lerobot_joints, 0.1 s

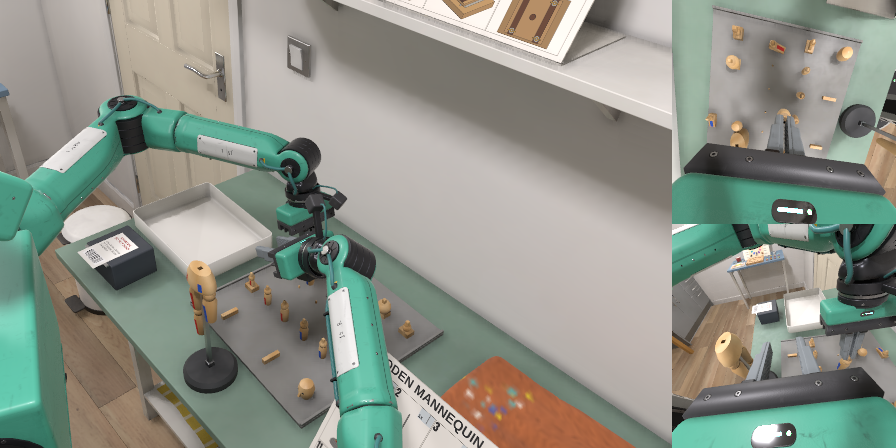R joints 80 13 -74 89 -58 52 -46, 520 203 1083, -30 85 -42, 94 33 -1, 36. L joints 98 53 -96 97 -80 79 -30, 628 278 980, 7 -20 -98, -95 -30 -1, 4. Torso joints 591. Base. Camera 247 -639 1795, 34 73 -60, 92 -39 5
{"right_j1.pos": 80.4, "right_j2.pos": 12.6, "right_j3.pos": -74.2, "right_j4.pos": 89.0, "right_j5.pos": -57.6, "right_j6.pos": 51.6, "right_j7.pos": -45.8, "right_grip.pos": 33, "left_j1.pos": 98.3, "left_j2.pos": 52.9, "left_j3.pos": -96.3, "left_j4.pos": 96.6, "left_j5.pos": -79.7, "left_j6.pos": 78.6, "left_j7.pos": -29.7, "left_grip.pos": 4, "t1.pos": 591.4, "forward.pos": 0.0, "left.pos": 0.0, "turn_left.pos": 0.0}

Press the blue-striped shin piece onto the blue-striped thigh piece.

{"right_j1.pos": 80.4, "right_j2.pos": 12.6, "right_j3.pos": -74.2, "right_j4.pos": 89.0, "right_j5.pos": -57.6, "right_j6.pos": 51.6, "right_j7.pos": -45.8, "right_grip.pos": 33, "left_j1.pos": 101.3, "left_j2.pos": 58.0, "left_j3.pos": -94.7, "left_j4.pos": 102.7, "left_j5.pos": -78.0, "left_j6.pos": 82.6, "left_j7.pos": -27.9, "left_grip.pos": 0, "t1.pos": 591.4, "forward.pos": 0.0, "left.pos": 0.1, "turn_left.pos": 0.0}
